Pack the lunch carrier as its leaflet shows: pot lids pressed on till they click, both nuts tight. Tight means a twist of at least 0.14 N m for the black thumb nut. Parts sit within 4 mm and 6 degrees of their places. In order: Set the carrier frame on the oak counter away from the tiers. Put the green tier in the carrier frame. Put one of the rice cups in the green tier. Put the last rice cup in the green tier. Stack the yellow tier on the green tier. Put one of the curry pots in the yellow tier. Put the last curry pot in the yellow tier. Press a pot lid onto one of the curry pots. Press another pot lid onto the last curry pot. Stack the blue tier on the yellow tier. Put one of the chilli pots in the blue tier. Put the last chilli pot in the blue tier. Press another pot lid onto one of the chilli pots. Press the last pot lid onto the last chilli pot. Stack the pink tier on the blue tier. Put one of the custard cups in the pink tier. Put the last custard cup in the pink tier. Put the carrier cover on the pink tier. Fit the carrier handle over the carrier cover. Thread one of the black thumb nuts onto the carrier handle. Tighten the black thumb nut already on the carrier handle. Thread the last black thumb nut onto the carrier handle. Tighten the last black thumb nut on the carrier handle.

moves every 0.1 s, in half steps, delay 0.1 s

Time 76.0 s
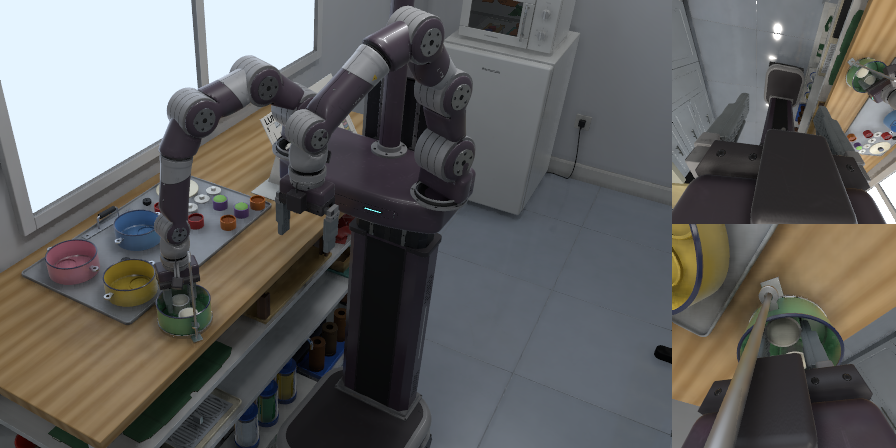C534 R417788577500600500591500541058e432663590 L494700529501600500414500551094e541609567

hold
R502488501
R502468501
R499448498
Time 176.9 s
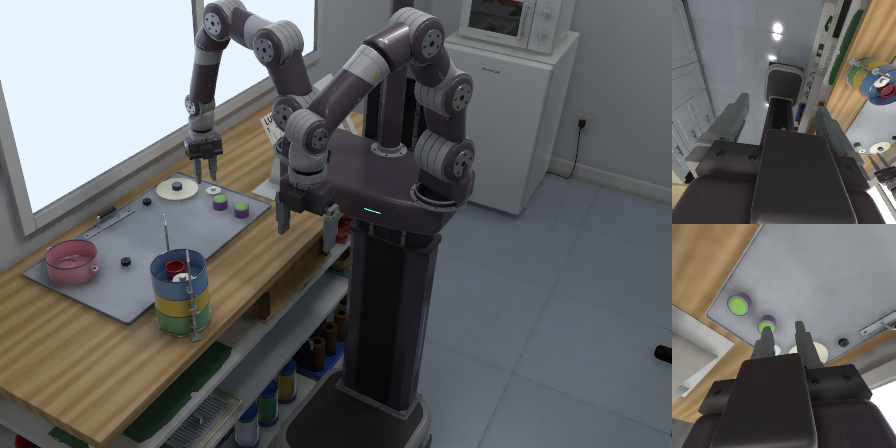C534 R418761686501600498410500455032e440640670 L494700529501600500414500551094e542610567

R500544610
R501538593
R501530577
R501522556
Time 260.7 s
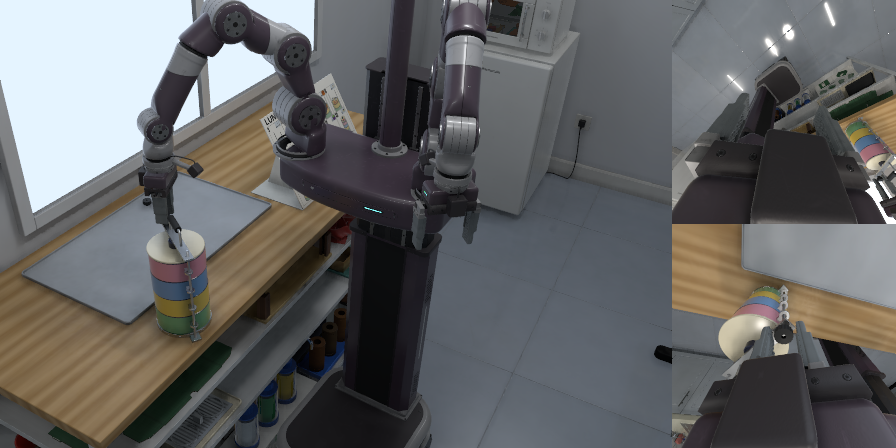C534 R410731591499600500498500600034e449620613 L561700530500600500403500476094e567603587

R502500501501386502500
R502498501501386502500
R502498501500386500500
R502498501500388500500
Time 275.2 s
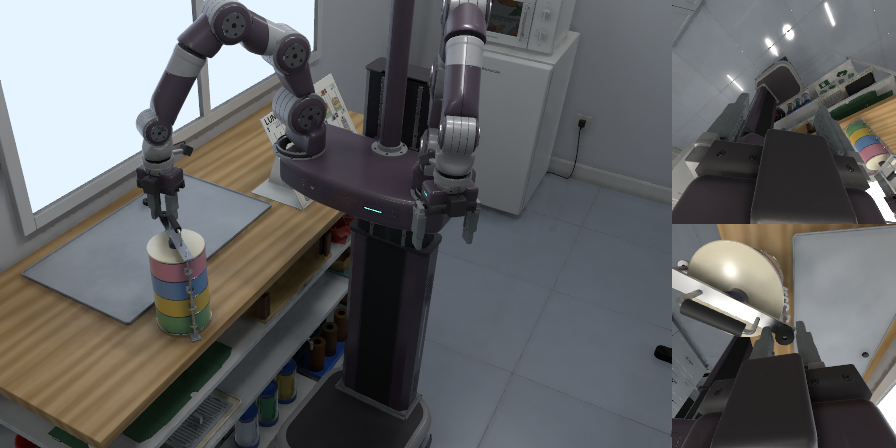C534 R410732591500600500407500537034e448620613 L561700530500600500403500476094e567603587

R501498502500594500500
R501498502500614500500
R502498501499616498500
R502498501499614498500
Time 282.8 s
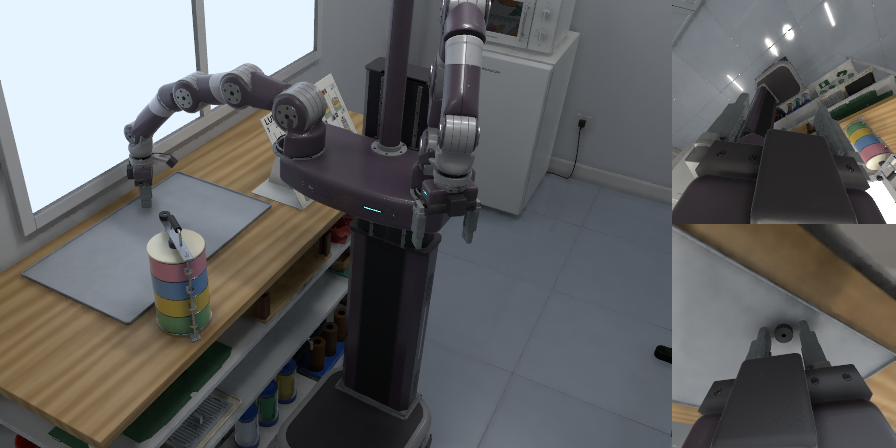C534 R371791698500600500482500598042e418688673 L561700530500600500403500476094e567603587

hold
hold
R502498499500500500460
R502498499500500500460
R502498499500500500460
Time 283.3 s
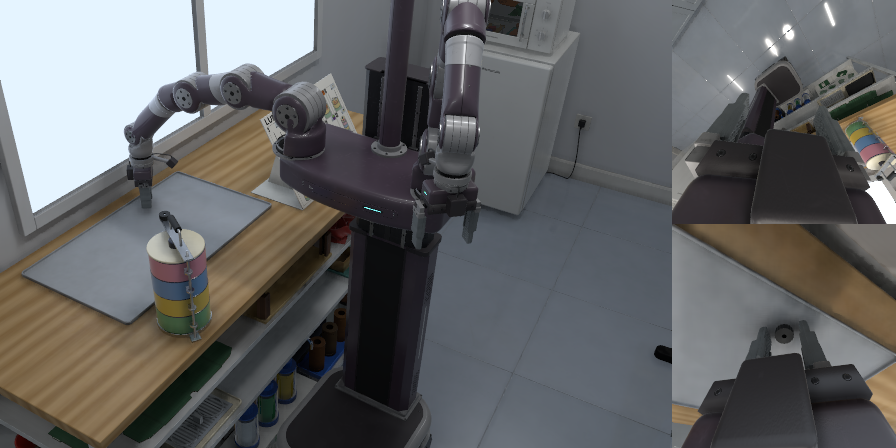C534 R371791698500600500482500598040e418689673 L561700530500600500403500476094e567603587

hold
R502494499
R502476499
R501454498
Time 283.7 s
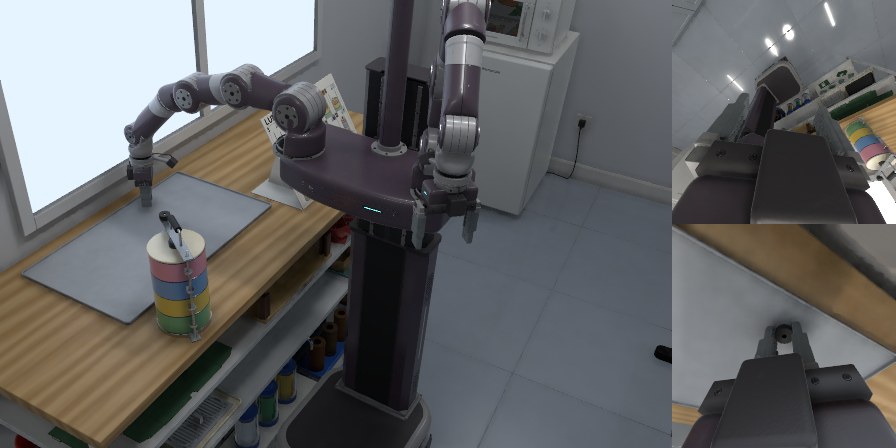C534 R371791698500600500482500598025e418688673 L561700530500600500403500476094e567603587

R503430495
R506416490499498498500
R513418473499482498500
R523430454499464498500
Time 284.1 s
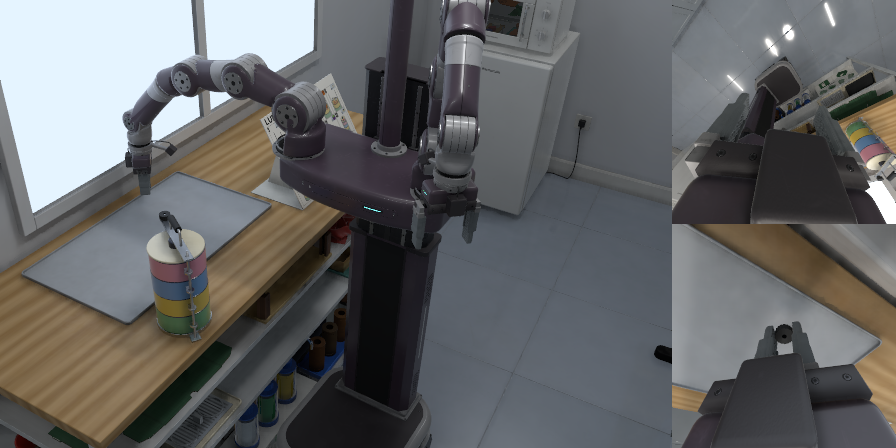C534 R371778698499600500482500598025e418675672 L561700530500600500403500476094e567603587

R528440436499450498500
R533448426499444498500
R536452419499440498500
R536452419499440498500
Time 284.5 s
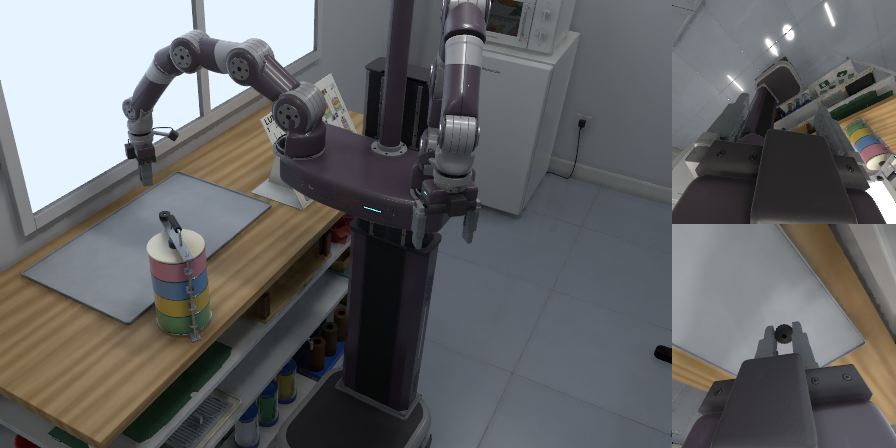C534 R376765686499600500451499587025e420657665 L561700530500600500403500476094e567603587

R534452422499442498500
R534452422499442498500
R536452419499440498500
R536452419498440499500
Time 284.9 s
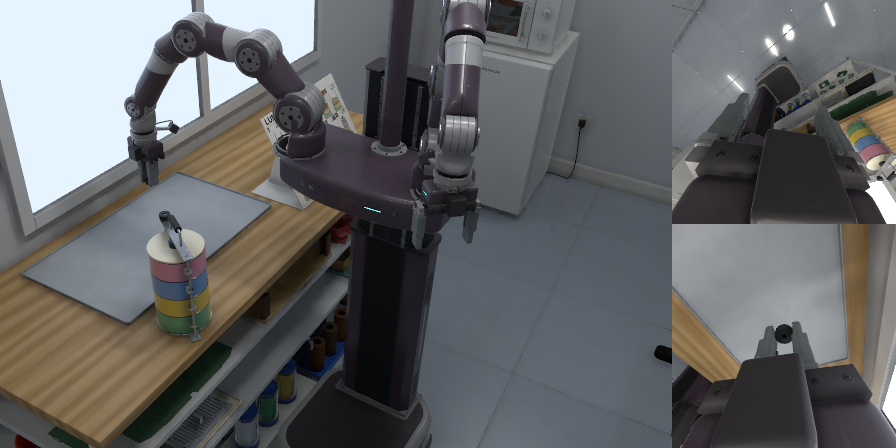C534 R383755669500600501419499558025e424643655 L561700530500600500403500476094e567603587

R536452419498440499500
R536452421498440499500
R536454421499440498500
R536452419500440500500
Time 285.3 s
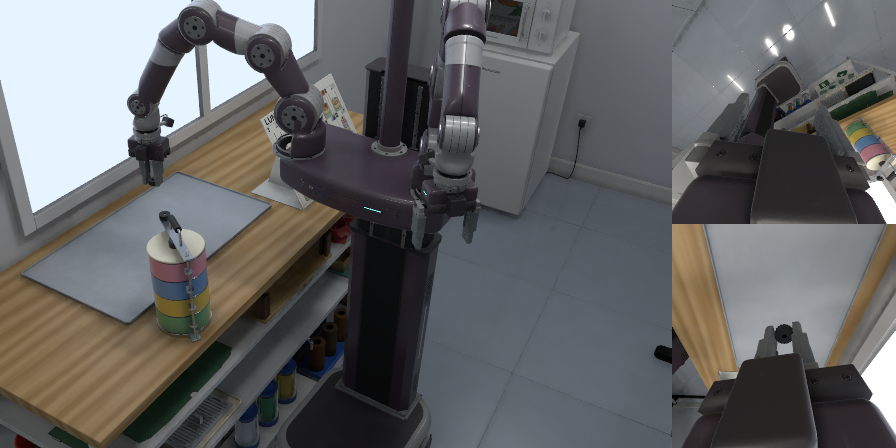C534 R389745652500600501402500518025e431632645 L561700530500600500403500476094e567603587

R534452420498442501500
R534452422498440499500
R536452421498440499500
R536452421498440499500
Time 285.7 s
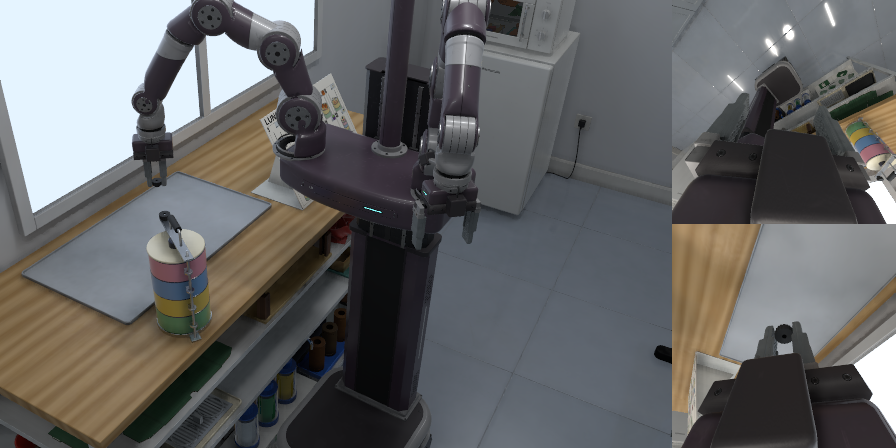C534 R396736636499600501403499475025e439623635 L561700530500600500403500476094e567603587

R534452420499442498500
R534454420499442498500
R534454420498440499500
R534452422498440499500
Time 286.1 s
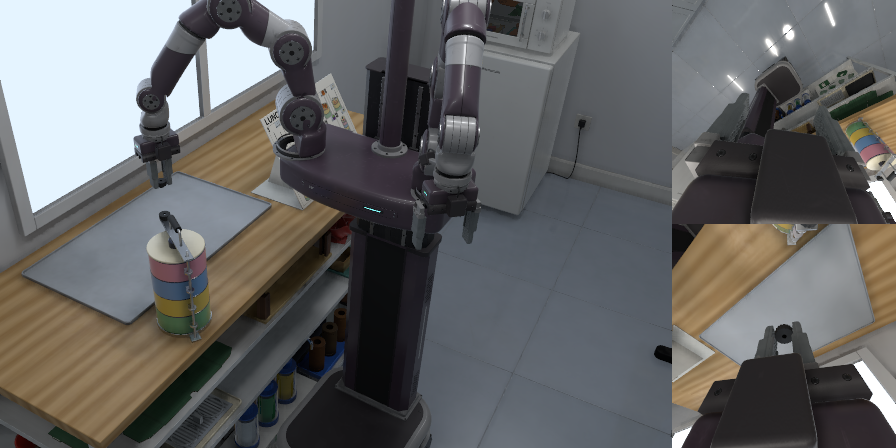C534 R403726619499600501423500437025e449616628 L561700530500600500403500476094e567603587

R536456421498440499500
R536462419498440499500
R535468418498440499500
R535474418498440499500
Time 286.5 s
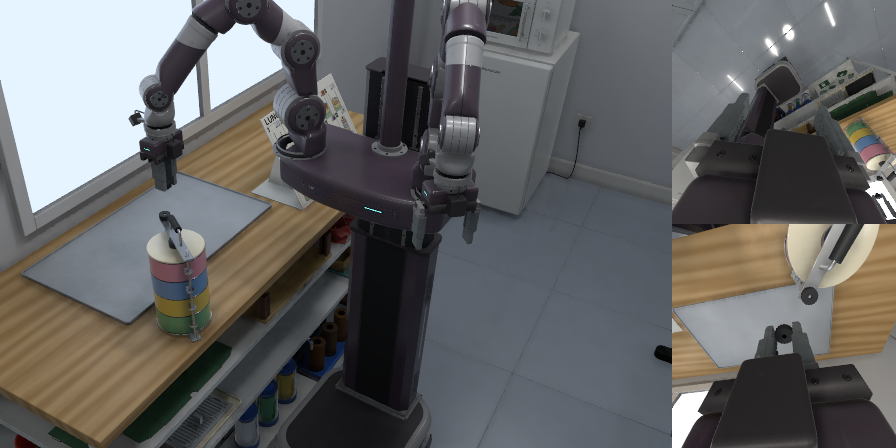C534 R410717602499600501457500410025e457612623 L561700530500600500403500476094e567603587

R537482417498440499500
R537490417499440498500
R536498415499440498500
R536504413498442499500
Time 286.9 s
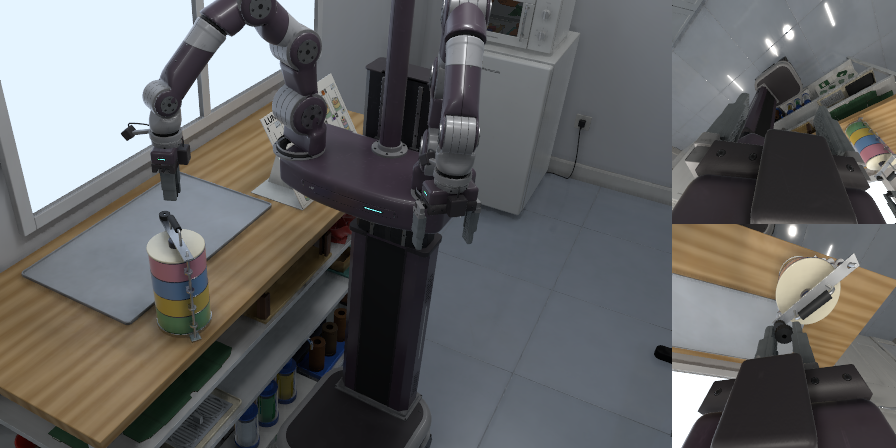C534 R417713585499600501500501400025e461612616 L561700530500600500403500476094e567603587

R538510415498442499500
R537514417498442499500
R531514427498450499500
R526510439496458499500
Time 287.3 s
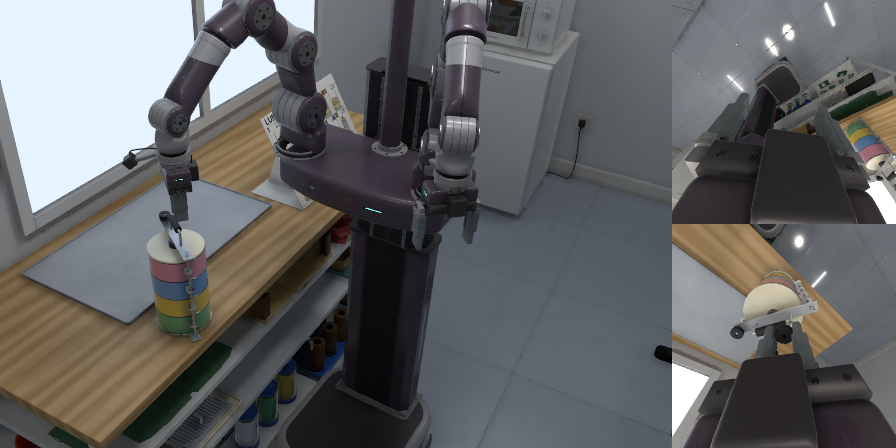C534 R424715567500600501541501409025e461615607 L561700530500600500403500476094e567603587

R519506457496470499500
R511504474498482501500
R507502488
hold
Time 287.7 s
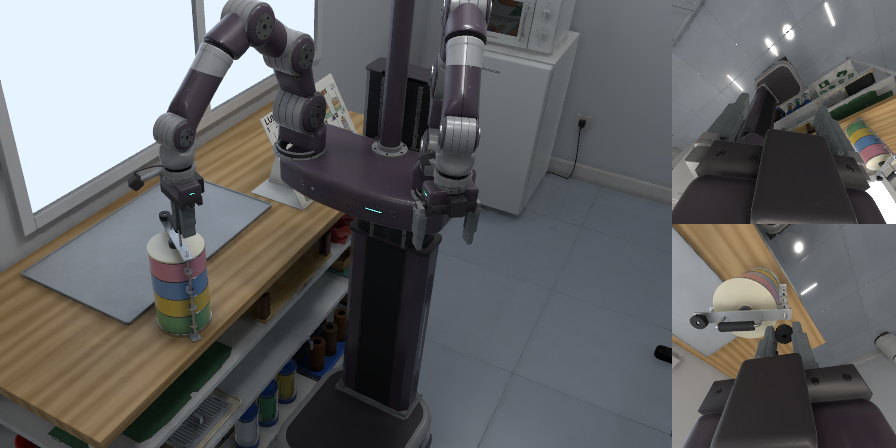C534 R428717557500600500561500421025e461617601 L561700530500600500403500476094e567603587

R501498502
hold
hold
hold
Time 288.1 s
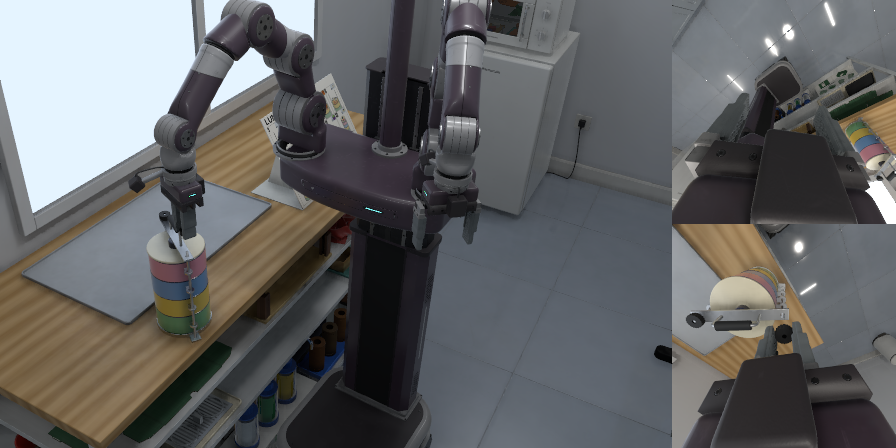C534 R428717556500600500561500421025e461617601 L561700530500600500403500476094e567603587

hold
R501500504
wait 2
R501498502
hold
R501504502
R501518502
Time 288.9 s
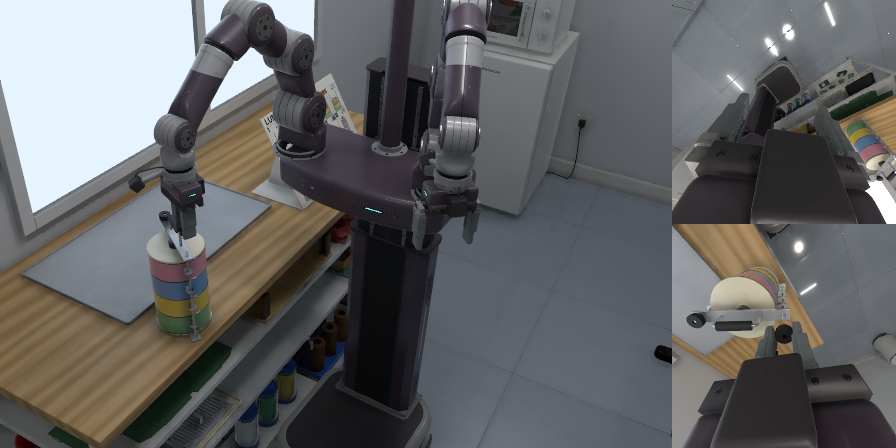C534 R428718557500600500561500421025e461617601 L561700530500600500403500476094e567603587

R498530501
R498534501
R498532501
R501526502
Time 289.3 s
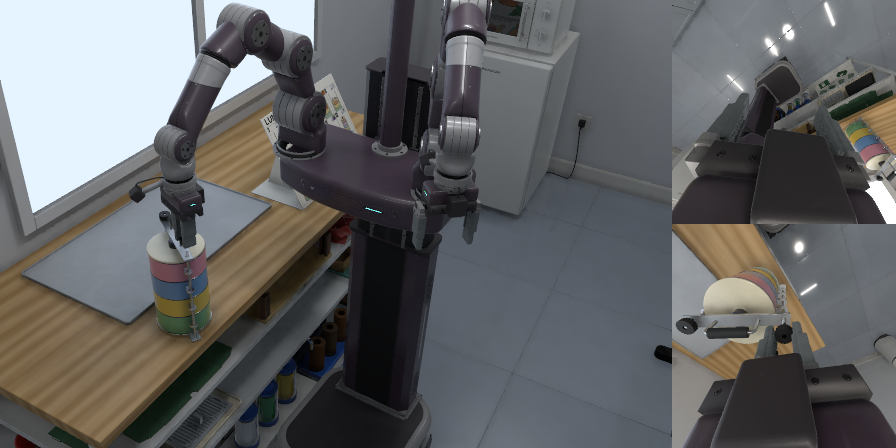C534 R428724556500600500561500421025e459620599 L561700530500600500403500476094e567603587

R501518502
R502512501
R502506501
hold
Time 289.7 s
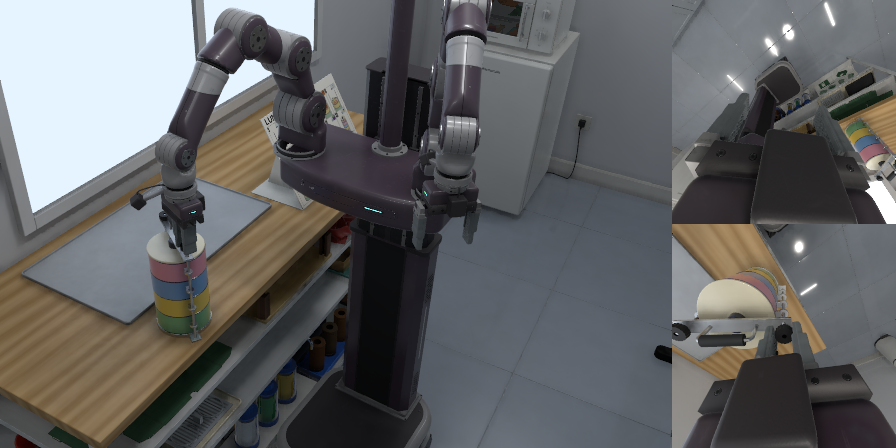C534 R428728556500600500561500421025e458622597 L561700530500600500403500476094e567603587

hold
hold
hold
R501506504500548500507
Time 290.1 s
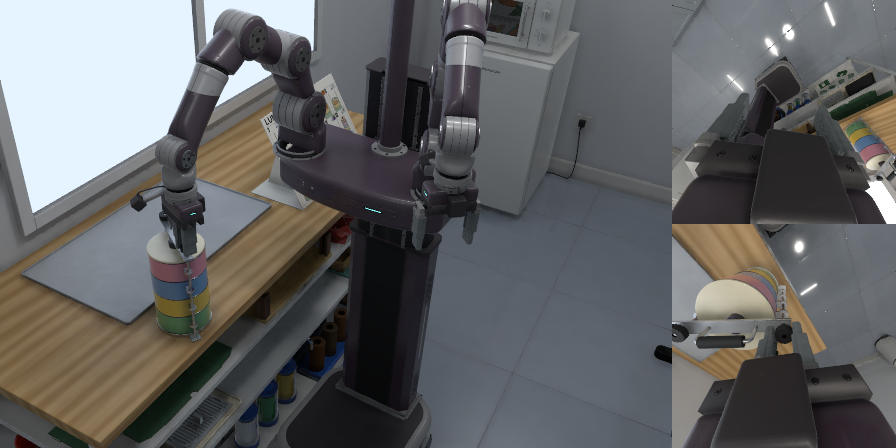C534 R428728556500600500561500421025e458622597 L561700530500600500403500476094e567603587

R501512502500598500500
R501510502500620500500
R501504502502620499500
R499502502502620499500
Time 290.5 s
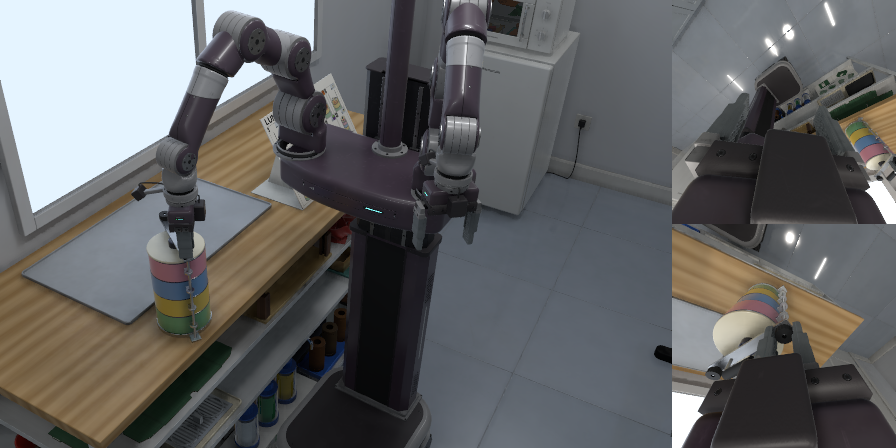C534 R428730556500600500498500400025e457623596 L561700530500600500403500476094e567603587

R499502502500620500500
R499502502500620500500
R499502502502620499500
R499502502502620499500
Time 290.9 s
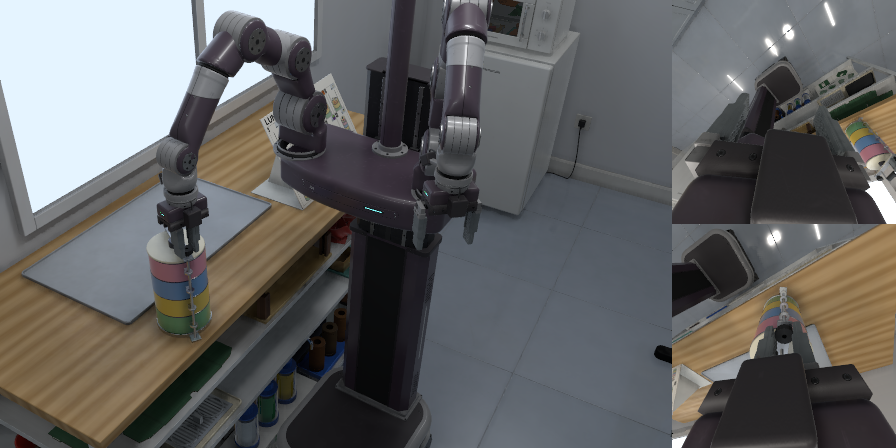C534 R428730556500600500421500439025e457623596 L561700530500600500403500476094e567603587

R499502502502620499500
R499502502500620500500
R499502502500620500500
R499502502500620500500
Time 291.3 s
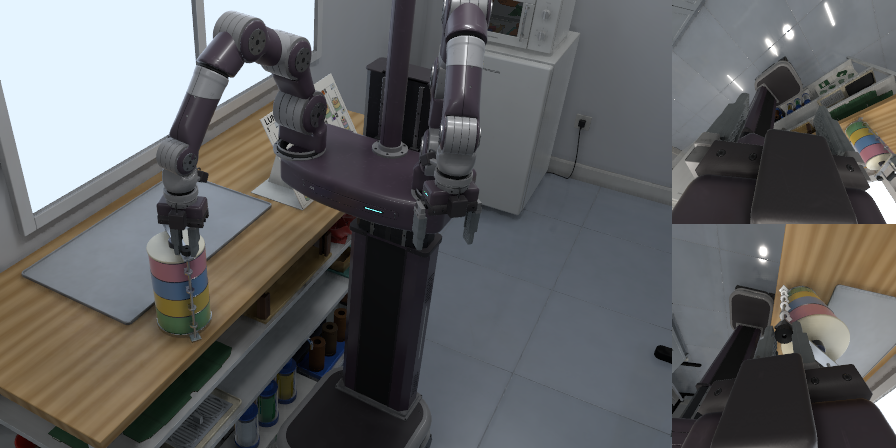C534 R428730556499600500403499523025e457623596 L561700530500600500403500476094e567603587

R499502502500620500500
R499502502500620500500
R499502502499620498500
R499502502499622498500
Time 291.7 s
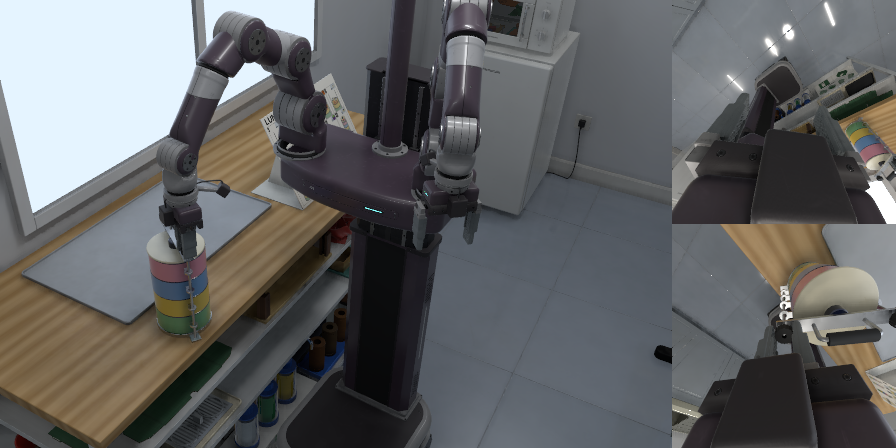C534 R428730556499600500457500590025e457623596 L561700530500600500403500476094e567603587

R499502502502620499500
R499502502502620499500
R499502502500620500500
R499502502500620500500
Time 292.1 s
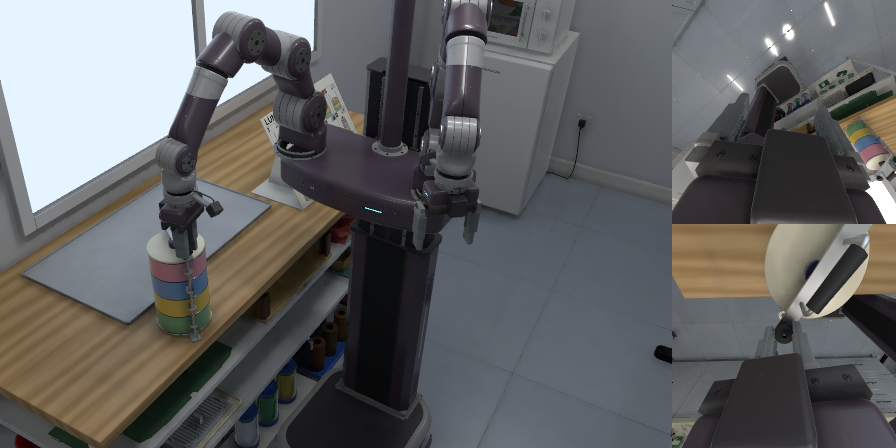C534 R428730556500600500543500590025e457623596 L561700530500600500403500476094e567603587

R499502502500620500500
R499502502502620499500
R499502502502622499500
R499502502500622500500
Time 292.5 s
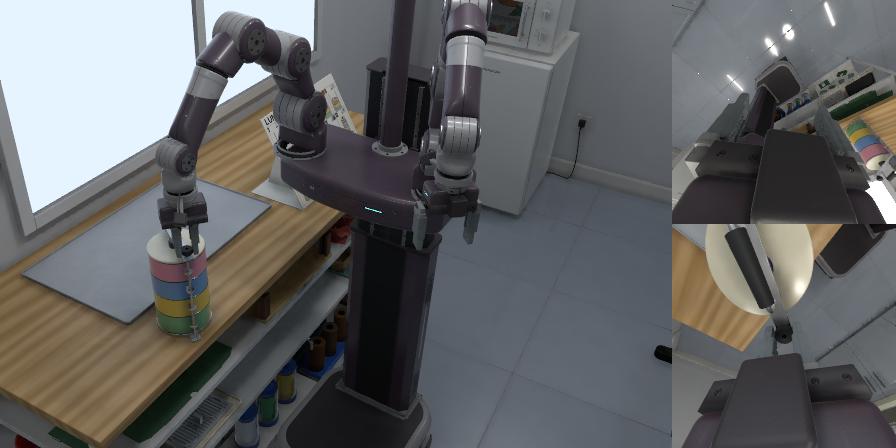C534 R428730556500600500597500524025e457623596 L561700530500600500403500476094e567603587

R499502502500612500500
R499502502500570500500
R499502502500526500500
hold
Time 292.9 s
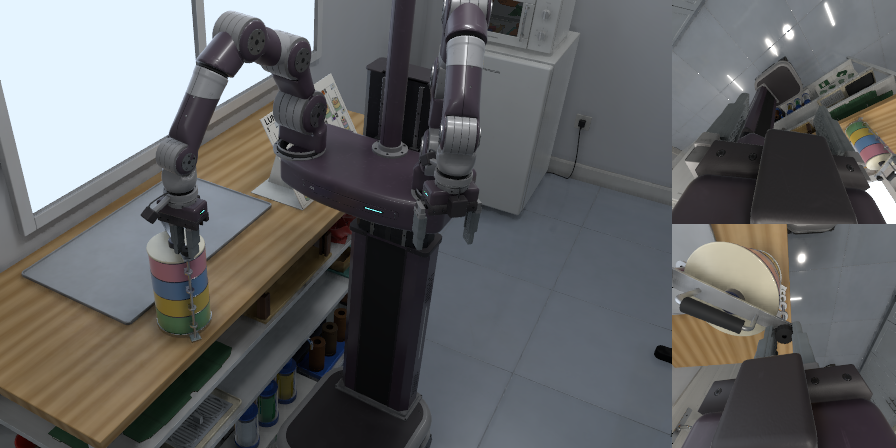C534 R428730556500600500592500460025e457623596 L561700530500600500403500476094e567603587

hold
R499500502500500500500
hold
hold
hold
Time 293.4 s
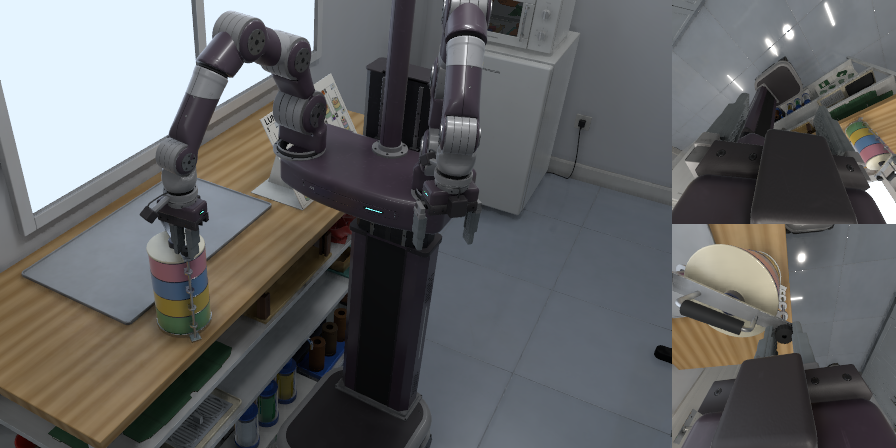C534 R428730556500600500591500459025e457623596 L561700530500600500403500476094e567603587

R501498502500500500500
hold
hold
hold
R499500502500490500515
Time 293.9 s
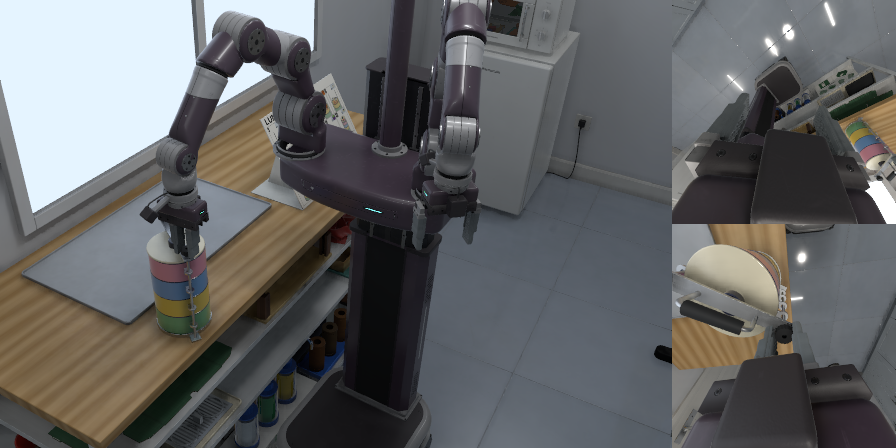C534 R428730556500600500591500458025e457623596 L561700530500600500403500476094e567603587

R499500502500452500509
R501500502500410500500
R501500502498390501500
R502500501498386501500
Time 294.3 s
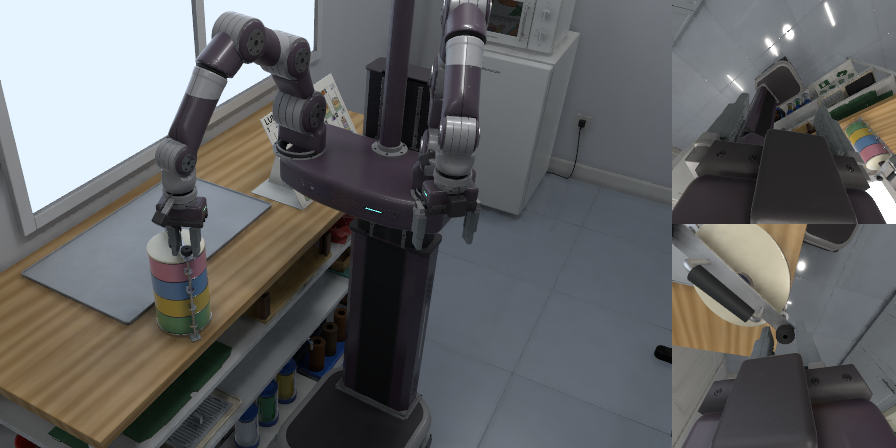C534 R428731556500600500600500502034e457623596 L561700530500600500403500476094e567603587

R503498503498388501500
R501498504500388500500
R501498502500386500500
R501500502498388501500
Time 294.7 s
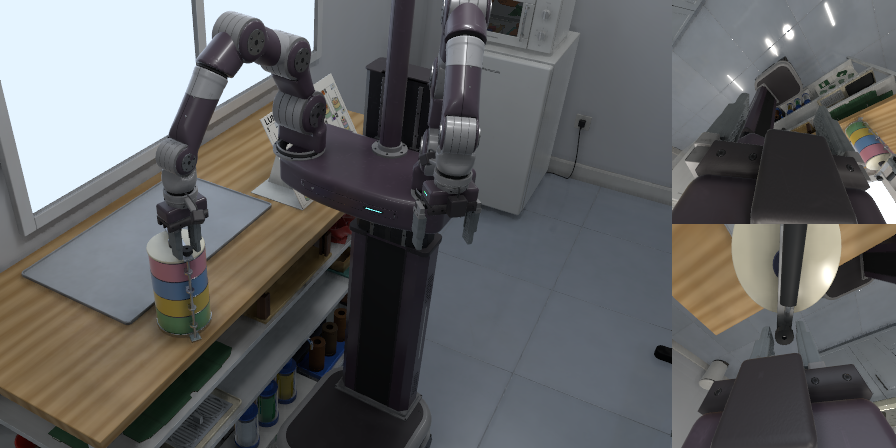C534 R428731557500600500565500576034e457623596 L561700530500600500403500476094e567603587

R501500502498388501500
R501498502498386501500
R502498501500386500500
R502498501501388502500
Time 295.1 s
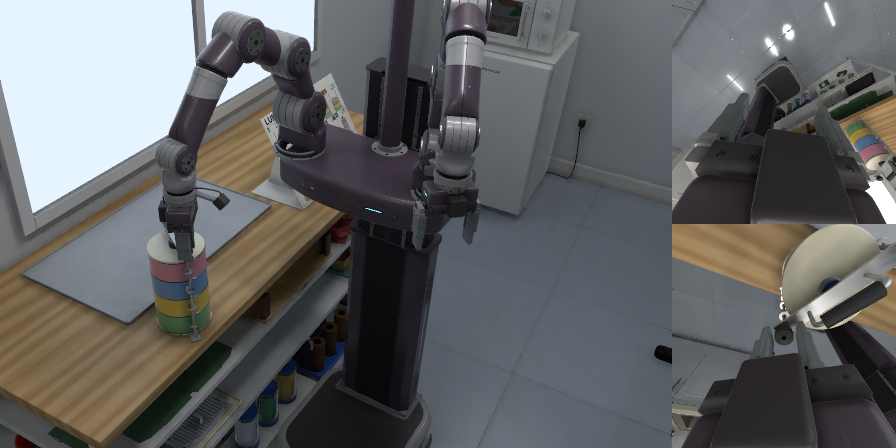C534 R428731556500600499487501599034e457623596 L561700530500600500403500476094e567603587

R501498502498388501500
R501498502498388501500
R501498502498388501500
R501498502501386502500
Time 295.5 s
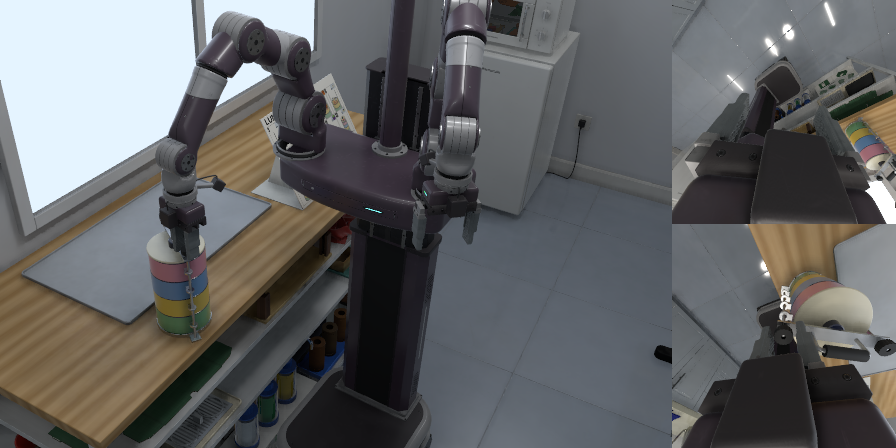C534 R428731556500600499418501558034e457623596 L561700530500600500403500476094e567603587

R501498502501386502500
R502498501500388500500
R501500502498388501500
R501500502498388501500
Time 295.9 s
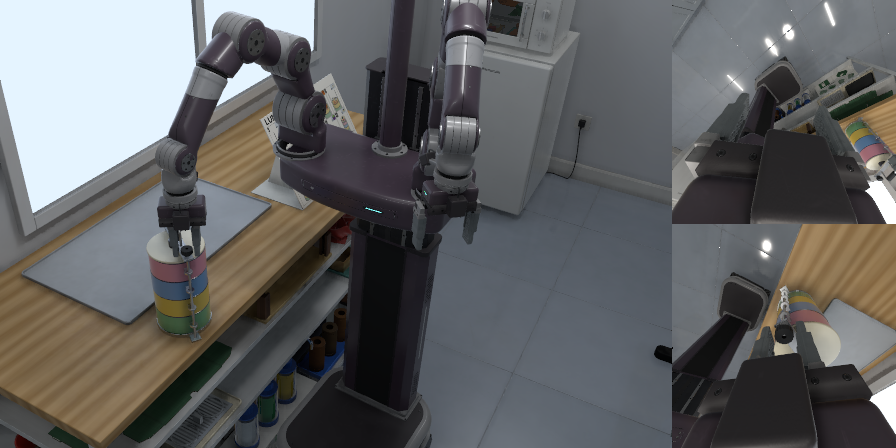C534 R428731556501600500402501478034e457623596 L561700530500600500403500476094e567603587

R501498502498388501500
R501498502498386501500
R501498502499386502500
R502498501499388502500
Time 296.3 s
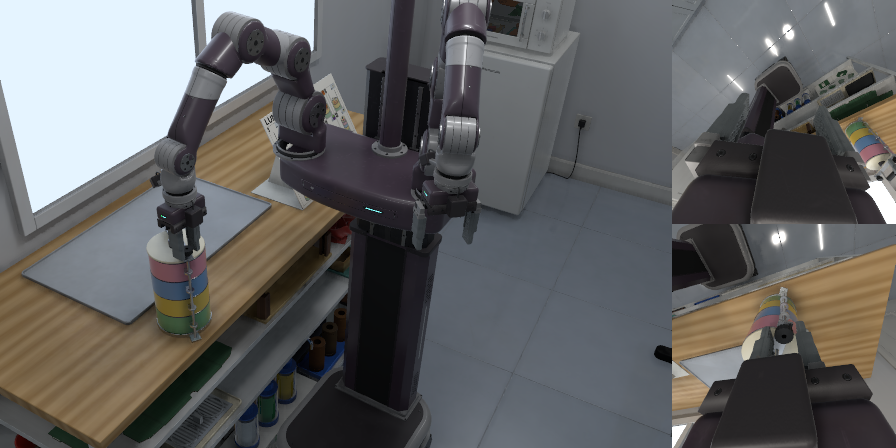C534 R428731557501600500452500413034e457624596 L561700530500600500403500476094e567603587

R502498501500388500500
R501498502500388500500
R501498502498388501500
R501498502498396501500
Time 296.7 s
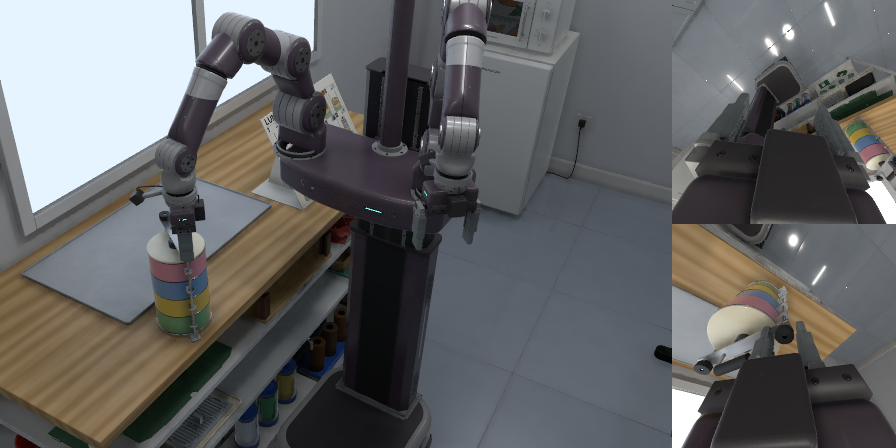C534 R428731556500600500532500405034e457624596 L561700530500600500403500476094e567603587

R501498502498434501500
hold
hold
hold
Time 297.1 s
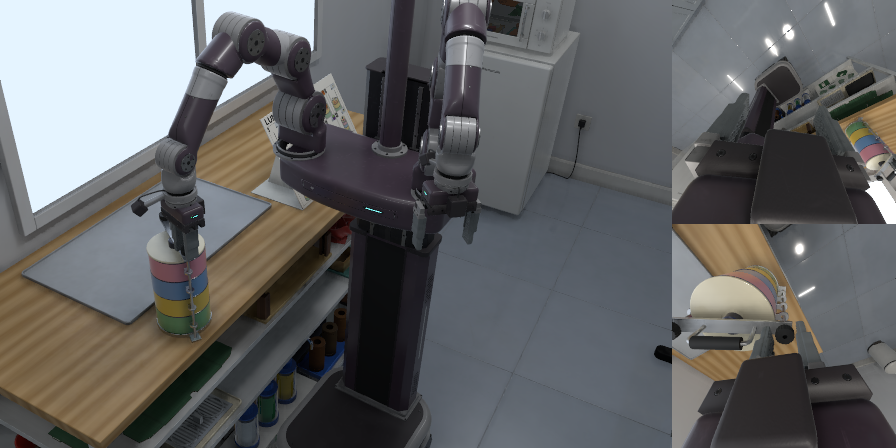C534 R428731556500600500567500425034e457624596 L561700530500600500403500476094e567603587

R501500502500546500488
R502498501502592499500
R503498503502612499500
R501498504502614499500
